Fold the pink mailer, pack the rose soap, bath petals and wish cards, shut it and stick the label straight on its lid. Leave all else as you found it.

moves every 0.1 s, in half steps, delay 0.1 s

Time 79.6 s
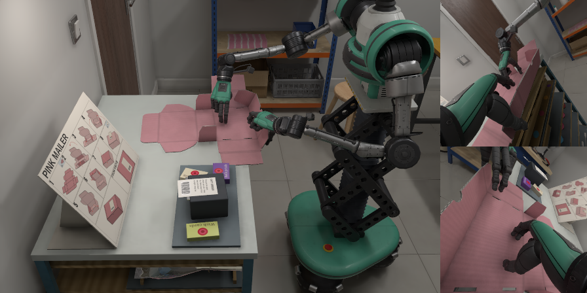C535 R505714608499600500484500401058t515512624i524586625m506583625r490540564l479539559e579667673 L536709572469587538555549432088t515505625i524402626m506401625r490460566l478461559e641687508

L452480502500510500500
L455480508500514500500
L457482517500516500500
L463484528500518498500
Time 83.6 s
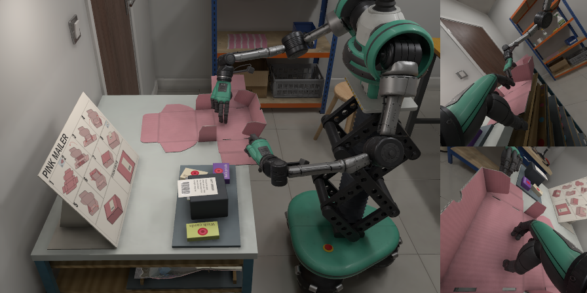C535 R505714608499600500484500401058t515511624i524586625m506583625r490540564l479539559e579667673 L533714541480577561523564427088t515505625i524402626m506401625r490460566l478461559e625684505

L491462529
L493446523t500498500
L493438523
L492434527t501493502
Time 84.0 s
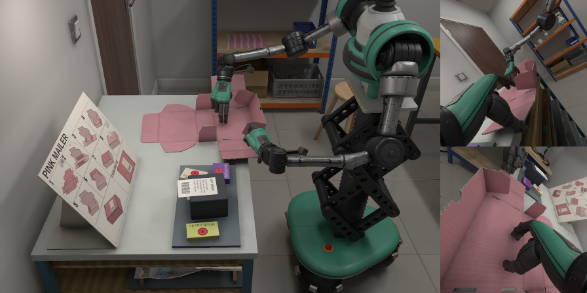C535 R505714608499600500484500401058t515511624i524586625m506582625r490540564l479539559e579667673 L532706547480577560524564427093t514510623i524402626m506401625r490460566l478461559e626685506

L493436531t501492502
L491440539e494494492
L490444545t501493501
L489450549
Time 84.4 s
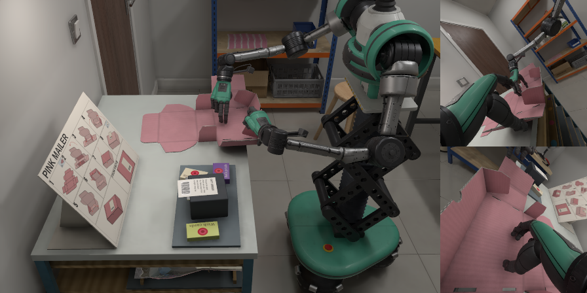C535 R505714608499600500484500401058t515511624i524586625m506582625r490540564l479539559e579667673 L532692553480577560524564427089t515506624i524402626m506401625r490460566l478461559e625683504

L490454553
L489458557
L488464561
L487472565
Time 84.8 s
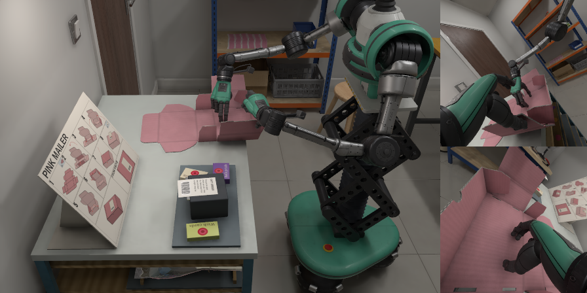C535 R505714608499600500484500401058t515511624i524586625m506583625r490540564l479539559e579667673 L530683564480577561523564427086t515503625i524402626m506401625r490460566l478461559e622683504

L487478567t500499500
L489484567
L490486563t500499500
L490494543t500500501
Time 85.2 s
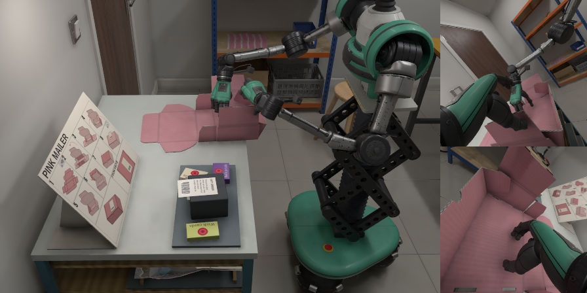C535 R505714608499600500484500401058t515511624i524586625m506583625r490540564l479539559e579667673 L529678578480577561523564427087t515503624i524402626m506401625r490460566l478461559e617684508

hold
L496502501t501499500
L496502499
Lt501500500
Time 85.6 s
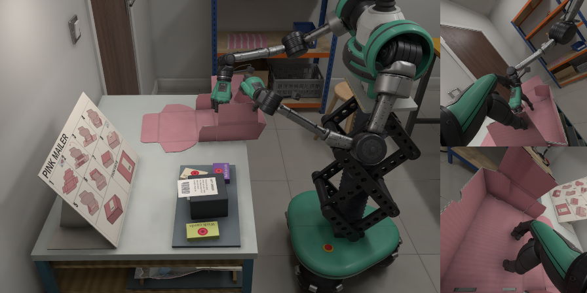C535 R505714608499600500484500401058t515511624i524586625m506583625r490540564l479539559e579667673 L529677581480577561523564427087t515504625i524402626m506401625r490460566l478461559e615684510

Lt501500500
L496498499
L496476489t500499500
L495452478t500500499i500501500m500502500
L485448474497502497500t500494501
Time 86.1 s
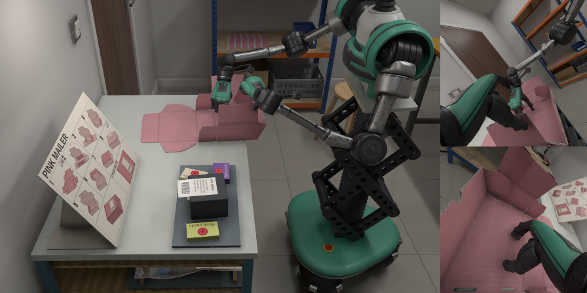C535 R505714608499600500484500401058t515511624i524586625m506583625r490540564l479539559e579667673 L529674580480577561523564427088t515505624i524402626m506401625r490460566l478461559e614683508

L475460476493502496500t500492501i500502500m500503500r500500498l500500499
L461482481487504495500t500491501i500503500m500504500r500500497l500500498
L450502485484504496500t500493501i500504501m500504500l501500498
L445512488483504494500t500502499i500500499m500501500r500500502l501500501
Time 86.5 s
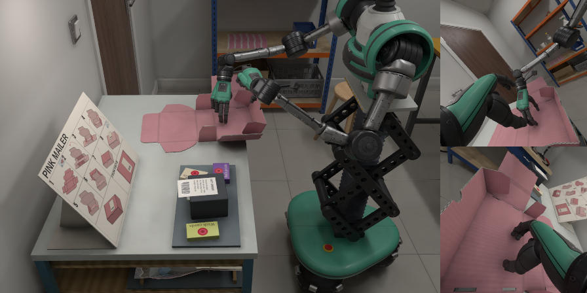C535 R505714608499600500484500401058t515511624i524586625m506583625r490540564l479539559e579667673 L525667576482580557523560423078t515498625i524405626m506405625r490460564l478461558e607679506

L445514490483506494500t500501499i500502499m500505500
L447512490482506496500
L447512490482504496500t500497500i500505500m500505500l500500501
L449514490482504496500t500496500i500506500m500504500
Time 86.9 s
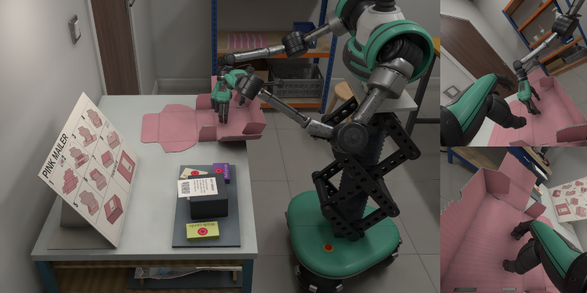C535 R505714608499600500484500401058t515511624i524586625m506583625r490540564l479539559e579667673 L515669573487587548522550416073t515497624i524407625m506410625r490460566l479461559e596673508

L449518490482504496500t500496500i500506500m500505500
L451522491480504496500t500496500i500506500m500505500
L455526492480504498500t500496500i500506500m500505500
L460532495480506499500t500496500i500506500m500505500
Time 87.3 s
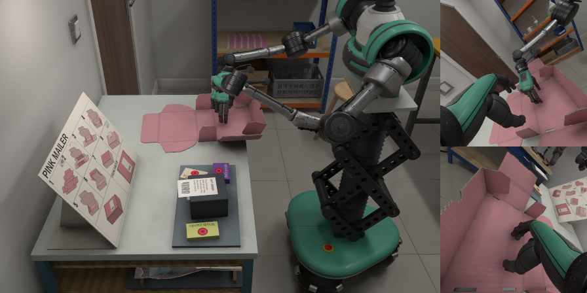C535 R505714608499600500484500401058t515511624i524586625m506583625r490540564l479539559e579667673 L505673571491593537520538410062t515493625i523415625m506416625r490460566l479461560e586666512

L462538495478506499500t500496500i500505500m500505500
L466542498475506501500t500496500i500504500m500504500
L469546499475504502500t500496500i500505500m500505500
L471548502477506503500t500496500i500504500m500504500
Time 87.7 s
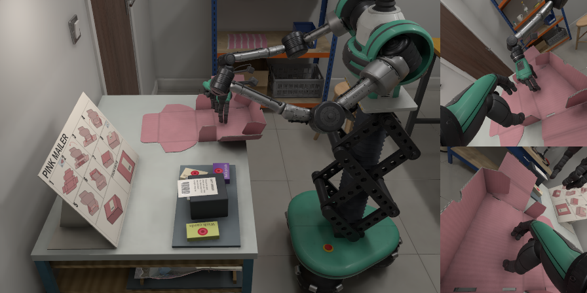C535 R505714608499600500484500401058t515511624i524586625m506583625r490540564l479539559e579667673 L498681569493598520516521403050t515487625i523422625m506422626r490460566l479461560e579659517

L471550502477506503500t500496500i500505500m500505500
L471550502475506502500t500496500i500504500m500504500
L473550500477504501500t500495500
L483532502485502501500t500495500
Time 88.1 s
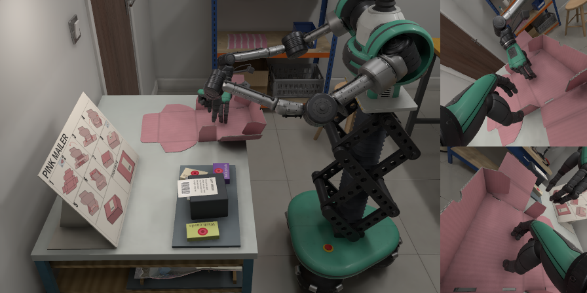C535 R505714608499600500484500401058t515511624i524586625m506583625r490540564l479539559e579667673 L493690569492600505512506401040t515483625i523427625m506427626r490460566l479461560e575657522

L491514502t500495499i500502500m500503499
Lt500489498i500506499m500506498r500500497l500500498
Lt499499500i501500500m500499500r499500500l500501500
R504534509506500499500 L496506499t499501501i500500501m500499501r500500501
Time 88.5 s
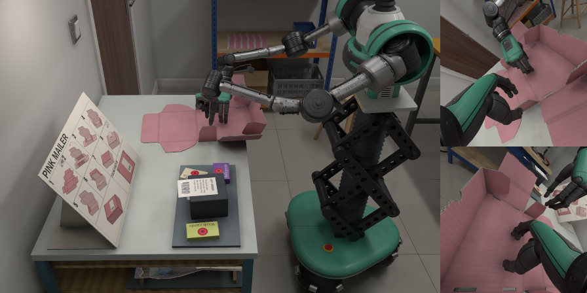C535 R505714608499600500484500401058t515511624i524586625m506583625r490540564l479539559e579667673 L492694569491600499511500401029t516475624i523431625m506431624r490460565l479461559e574656524

R504534509508500512500 L496524499i500498501l500500501
R504534509511500525500 L496542499t500499500i500502500m500502500
R502536509513500532500e528518537 L496552501t501495499i500503499m500503499r500500499
R500536508513500532500r500500501e527514533 L496550501t500499500i500501500m500501500r500500499
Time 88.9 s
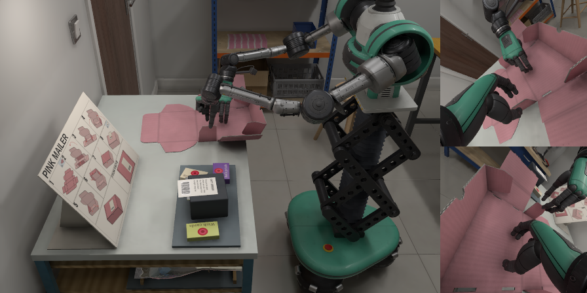C535 R506714608490599501484500401060t515511624i524586625m506585625r490540564l479539559e581669676 L492698568491600499511500401030t515476625i524430626m506431625r490460566l478461560e574657524

R498538510512500521500t500498500i499499501r500500502 L496536501r499500500
R496538509 Lr500500501
Ri498498501
Lt500497500i500504500m500503500
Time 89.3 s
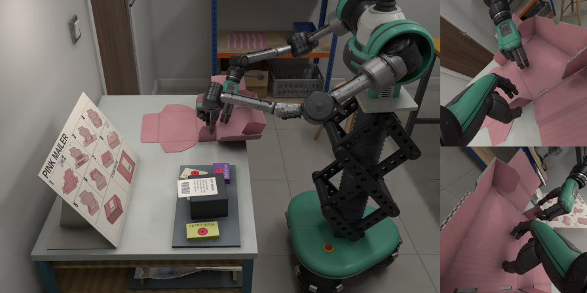C535 R506714608474596502486498401062t515509624i525587625m506585625r491540566l479539559e585670681 L492704569491600499511500401028t515475624i524431626m506432625r490460566l478461560e575659526

Lt500494500i500506500m500505500
Li500506500m500505500
Lt500495500i500506500m500505500
Lt500495500i500506500m500505500
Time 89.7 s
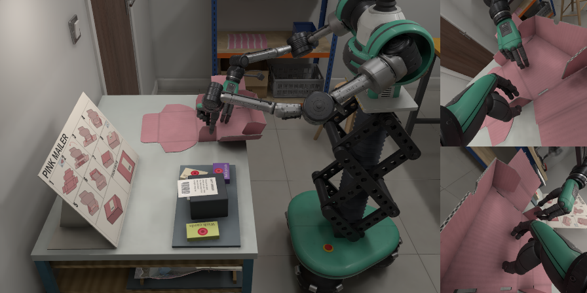C535 R506714608474597502486498401063t514508624i524586625m506585625r490540566l479539559e585670681 L492704569491600499511500401018t515470625i524437626m506436625r490460566l478461560e575659525

Rt501500500i498498502 Lt500495500i500506500m500505500
Lt500495500i500507500m500505500
Lt500495500i500507500m500505500
Lt500495500i500506499m500505500
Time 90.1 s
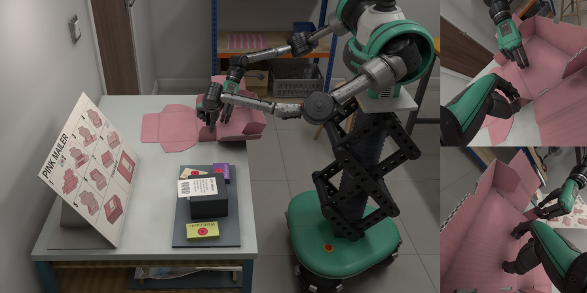C535 R506714608474597501486498401062t515508624i524585626m506585625r490540566l479539559e585670681 L492704569491600499511500401006t515464625i524444626m506442625r490460566l478461560e575659525

Lm500505500
Lt500492497i498506498m500503498r500500499
Lt502478491i496512495m500508495r500500497l501500498
Lt504466482i494519491m499513491
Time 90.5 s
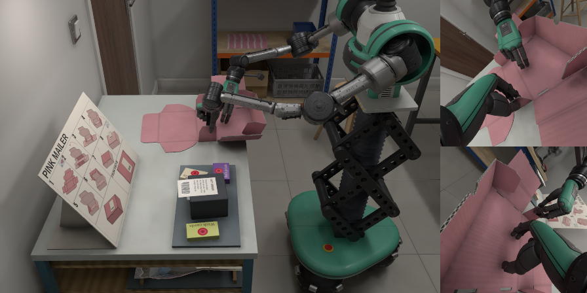C535 R506714608474597501486497401062t515508624i523585626m506585625r490540566l479539559e585670681 L492704569491600499511500401000t515462625i525448626m506447626r490460566l478461560e575659525

Lt505464480i494521490m499515491r500500497l501500497
Ri499499500 Li494521490m498515491r500500497
Lr500500497l501500497
Ri499499500 Lr500500497
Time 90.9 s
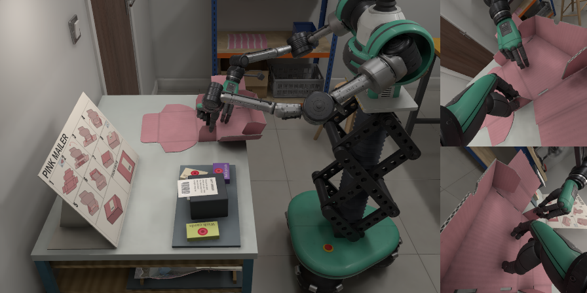C535 R506714608474597501486498401062t515508624i524586625m506585625r490540566l479539559e585670681 L492704569491600499511500401000t515460624i524448626m506448624r490460562l479461556e575659525

Ri499499501 Lr500500497l500500498
Ll500500498
Rt499500500 Lr500499497l500499498
hold
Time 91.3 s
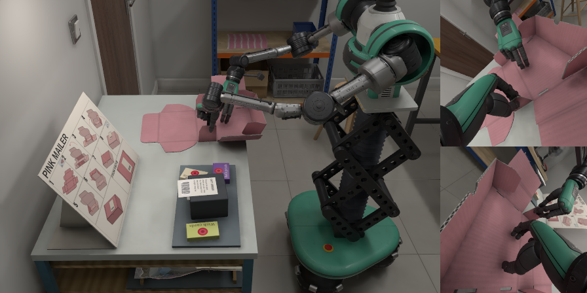C535 R506714608474597502486498401063t515508624i524586625m506585625r490540566l479539559e585670681 L492704569491600499511500401000t515460624i524448626m507448624r490460559l479461553e575659525

L492504500
L490506500r499499499l500499499
hold
hold
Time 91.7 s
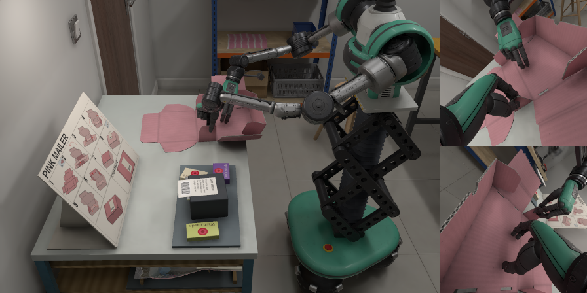C535 R506714608474597501486498401063t514508624i524586625m506585625r490540566l479539559e585670681 L492704569491600499511500401000t515460624i524448626m507448624r490459557l479459552e575658526

Rt501500500 Lr500498499l500499499
hold
L500504502499498506500
L515500507496496518500
L526500510496494528500
L535502510495492532500
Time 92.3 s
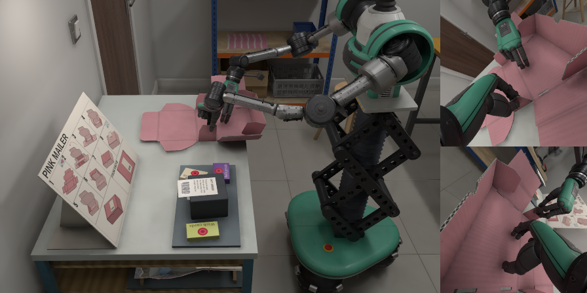C535 R506714608474597501486498401063t515508624i524586625m506585625r490540566l479539559e585670681 L493704569485599498512500401000t515460624i524448626m507448624r490457556l478458551e578662522

L537506510495492530500
L539510511497494522500e553526455
L537516510497496514500
L537520508498498508500
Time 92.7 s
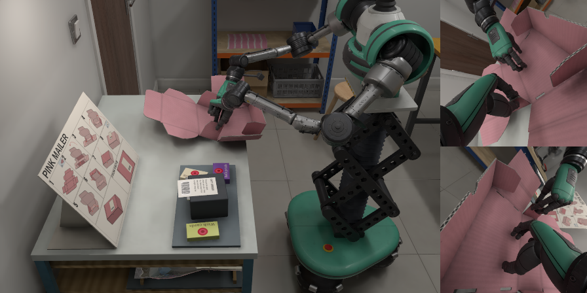C535 R506714608474597501486498401063t515508624i524586625m506585625r490540566l479539559e585670681 L499703571464593493518500402000t514460624i524449626m507448624r490457556l478458551e590670512

Rt501500501 L535526508t508465480
L534532506500500500500
L530538505
L526544504498500498500t510464480m498513493
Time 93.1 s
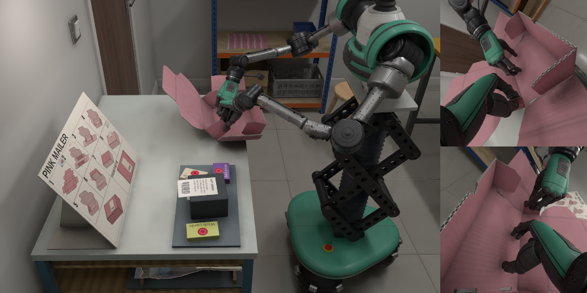C535 R506714608474597502486498401062t515508625i524586625m506585625r490540566l479539559e585670681 L506706572458590492519500402000t513460624i524449626m507448623r490457556l478458551e597672507

L516540504
L506530501m499512494
Rt501499499 Lm502510496
hold
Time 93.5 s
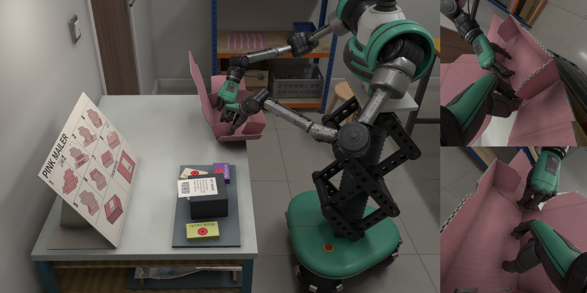C535 R506714608474596502486498401062t515509625i523586625m506585625r490540566l479539559e585670681 L510710573457590492519500402000t512460624i523449626m503449623r490457556l478458551e601674506

Lt511464480m500511495
Li494521490m498513494
hold
Ri500498501 L496520499500500498500
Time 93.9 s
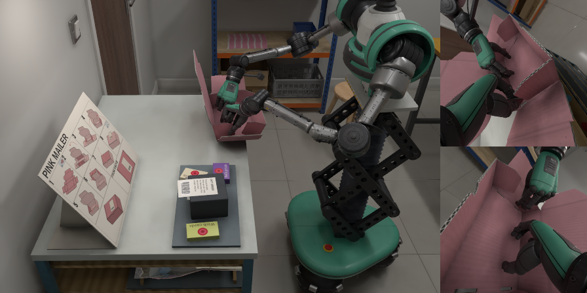C535 R506714608474596501486498401063t515508624i523586625m506585625r490540566l479539559e585670681 L511710573457590492519500402000t513460624i524449626m506448623r490457556l478458551e601674506

L498526500499500504500t512464480m503510496
Rt499500500 L498532498497500505500
L498532498496500507500i493522489m502511495
L496528499497500505500m498513493
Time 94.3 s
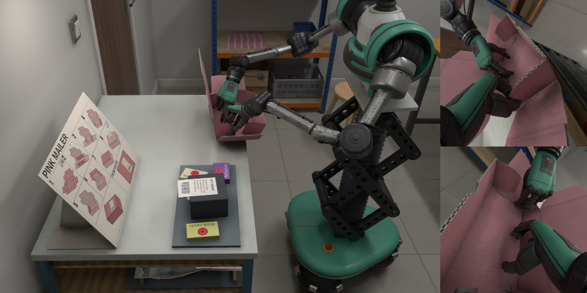C535 R506714608474596502486498401063t515508624i524586625m506585625r490540566l479539559e585670681 L511711573453588491519501402000t514460624i524448626m507448624r490457556l478458551e603675505

L494528499
L492530498
L492532498
Ri500497501 Lt505465481i493521490m496514492
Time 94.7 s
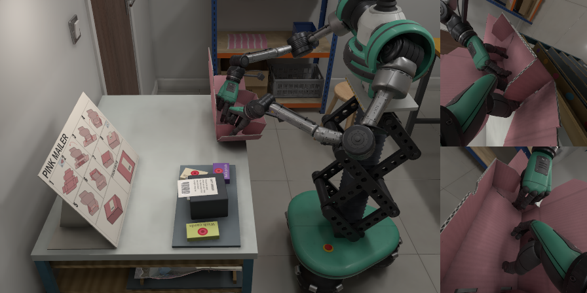C535 R506714608474596502486498401063t515508624i524586625m506585625r490540566l479539559e585670681 L511713573450586491519500402000t515460624i525448626m509448624r490457556l478458551e604676505

L489524495
L489524495
hold
hold
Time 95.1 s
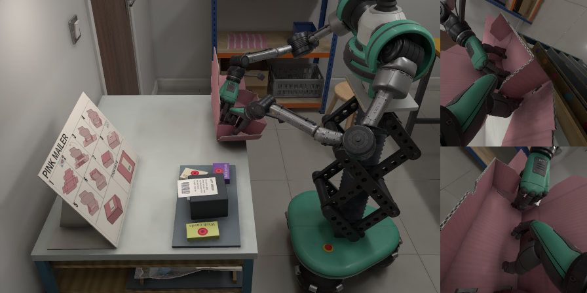C535 R506714608473596502485498401063t515508624i523586625m506585625r490540566l479539559e585670681 L512714573449586491519501402000t514460624i524448626m507449623r490457556l478458551e605676505

R496500509511506496500i500496501 L487524495
R500462510509508496500 L487528495
R501424504504510499500 L489530495499500496500
R506404499500508500500i500501499 L495532495
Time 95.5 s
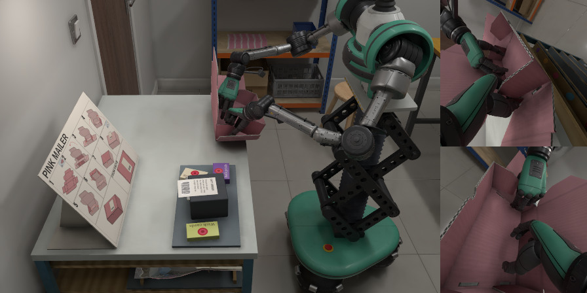C535 R507706610475597505481500402061t515508624i523583626m506585625r490540566l479539559e585669684 L510714573449586491519501402000t514460624i524449626m507449623r490457556l478458551e604676505

R509406504498510500500i500503499
R505412513494512501500t500498500i500505499m500502500
R501434539490522500500 L497532495
R498458563485530501500m500502500 L497534495
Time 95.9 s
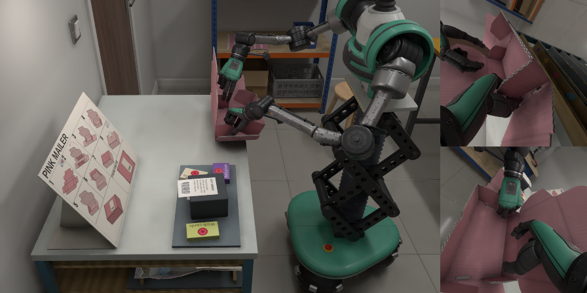C535 R509690612474596504474497403065t514507624i523587625m506586625r490540566l479539559e584665687 L510714573449585491519501402000t513460624i524449626m507449623r490457556l478458551e604676505

R496478579484534500500t501497500i500502500m500503500
R495488585483534502500t501498500m500502500
R493492585484534500500t500496500i500504500m500504500
R493492585484536500500t500498500i500502500m500502500
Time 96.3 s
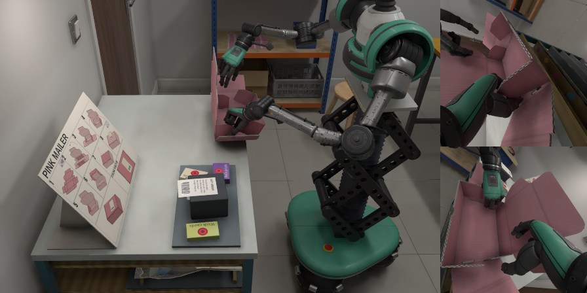C535 R510684628473596499452485414070t515504624i523589625m506589625r490540566l479539559e593665699 L510714573448585491519501402000t513460624i524449626m507449623r490457556l478458551e604676505

R494490583481536502500t500496500i500504500m500504500
R496490583483536502500t500498500i500502500m500502500
R496492583483534502500t500496500i500504500m500504500
R498494580484534500500t500498500i500502500m500502500
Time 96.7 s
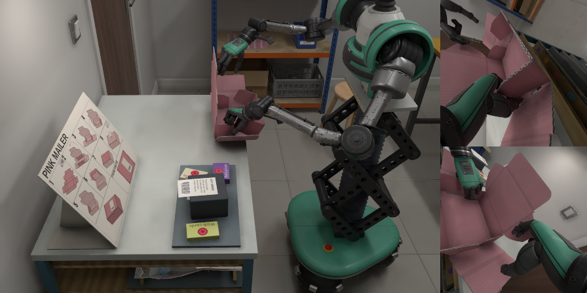C535 R510682645470595493432474431077t515501624i524593625m506593625r490540566l479539559e605663709 L510714573448585491519501402000t513460624i524449626m507449623r490457556l478458551e604676505

R504504571484534500500t500497500i500503500m500503500
R511512562483536502500e558482532
R517524551483536502500
R523532544484536500500 L501534494
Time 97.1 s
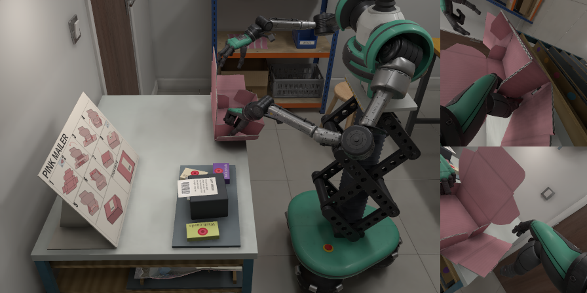C535 R512682659466593488418465454084t515497624i524596625m506596625r490540566l479539559e618660716 L510714573448585491519501402000t513460624i524449626m507449623r490457556l478458551e604676505

R527538537484534500500
R529540533484534500500
R532544532483536502500
R532546530484536500500
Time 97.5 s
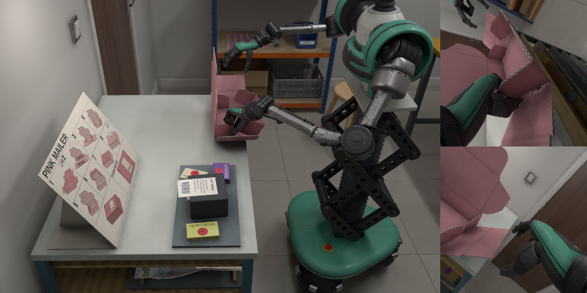C535 R518689666462591485411460481084t515497624i524596625m506596625r490540566l479539559e631662717 L510714573448585491519501402000t513460624i524449626m507449623r490457556l478458551e604676505

R532554520485534501500
R533562508485532501500
R534568493488530499500
R530564486490526500500 L501536494
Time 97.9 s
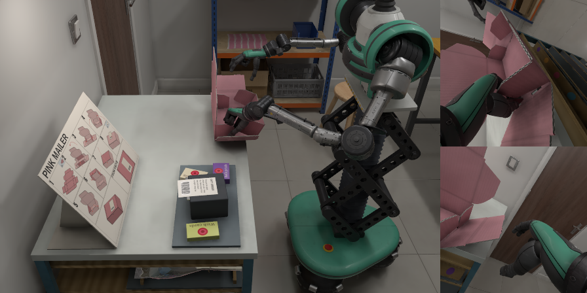C535 R526701670456588484410457510084t515497624i524596625m506596625r490540566l479539559e649678702 L510714573448585491519501402000t513460624i524449626m507448623r490457556l478458551e604676505

R517542487494516499500
hold
hold
hold
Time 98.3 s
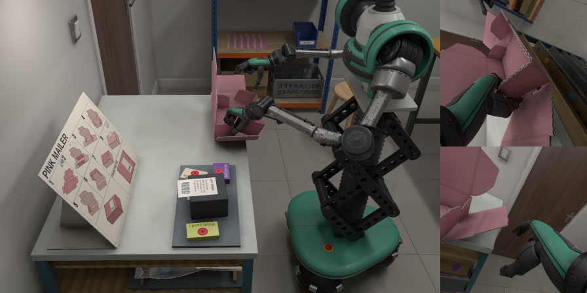C535 R528706668455588484411458518084t515497624i524596625m506596625r490540566l479539559e653682695 L510714573448585491519501402000t513460624i524449626m507448623r490457556l478458551e604676505

hold
R496502499
R496500499
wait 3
R501502469500506502500
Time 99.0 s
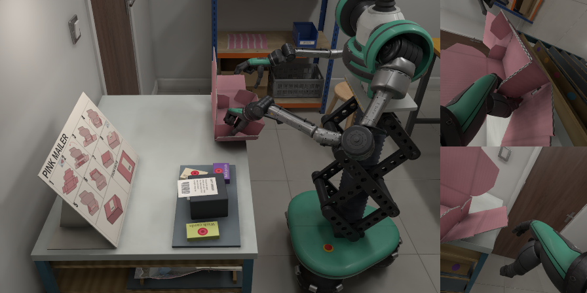C535 R528706668455588484411458518084t515497624i524596625m506596625r490540566l479539559e653682695 L510714573448585491519501402000t513460624i524449626m507448623r490457556l478458551e604676505

R505500442500512502500
R506486430501510506500
R502474435502506509500
R502472437504506509500
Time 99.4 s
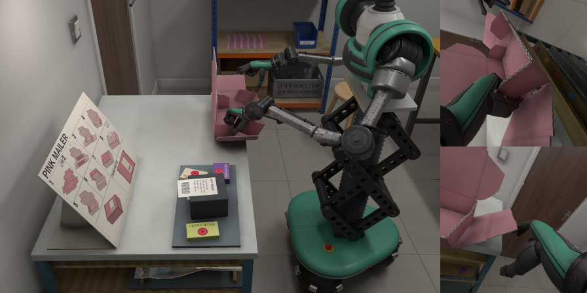C535 R530704660452587487413456523084t515497624i523597625m506596625r490540566l479539559e655688684 L510714573448585491519501402000t513460624i524449626m507449623r490457556l478458551e604676505

R501472434502508509500e504520429
R499476430502512509500e499514440
R499480430502514511500e494510456
R499486430501516513500i501499500e492510461
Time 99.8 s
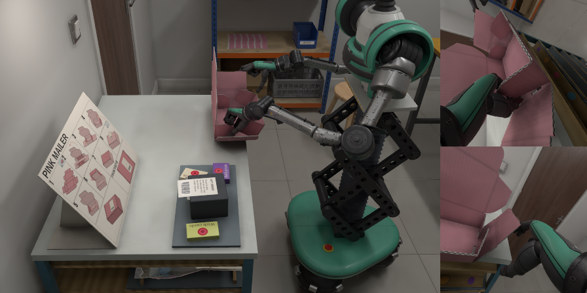C535 R530698647445583491418449528085t515497624i523597625m506596625r490540566l479539559e655692670 L510714573448585491519501402000t513460624i524449626m507449623r490457556l478458551e604676505

R498492428499514514500e489510469
R484502435500500510500i503496501e475508501
R468512450501484506500i505494502e467504527
R460522460503474503500i507491503e463502539
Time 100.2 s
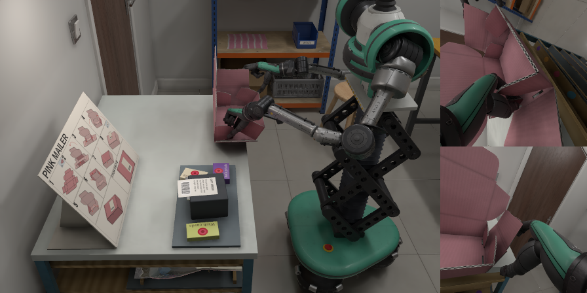C535 R531692637435576495428441538088t515497624i518603623m506597625r490540566l479539559e654694665 L510714573448585490520501402000t512462624i523450626m506451622r490457556l478458551e604676505

R457526462506472501500i509489504e462500541
R462526461508468500500i509488504 L507538504
R467528458513464497500i510486504
R473518467518462494500i508487503
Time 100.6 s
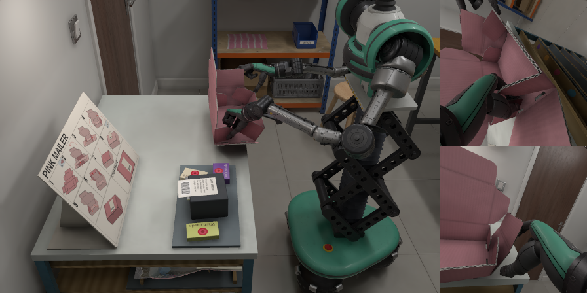C535 R524693633432571481427438528087t515497624i520601624m506597625r490540566l479539559e648693674 L509714572448585489521500402000t513465625i523451625m506454621r490457556l478458551e604676505

R481508477518462492500 L509542506
R485506484522468486500i502497500 L509542506
R485506484527476480500i502500500 L511540507
R486508480530482476500i501501500 L511538507t507458479
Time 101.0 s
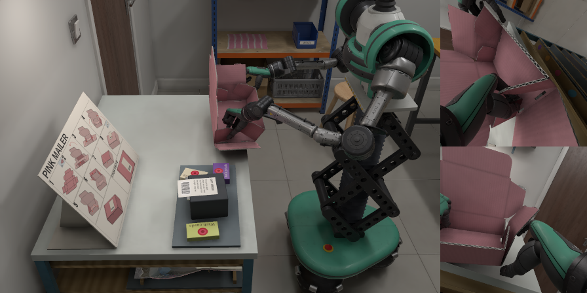C535 R521695628441576473420440504081t515497624i526590627m506597625r490540566l479539559e637688689 L509713571448585490521501402000t513466625i522452625m506455621r490457556l478458551e604676504

R486510478531486472500i501502499
R488514481531494470500i501502499
R488514481533500471500i501501499
R489520483534502469500i502501500 L510538509
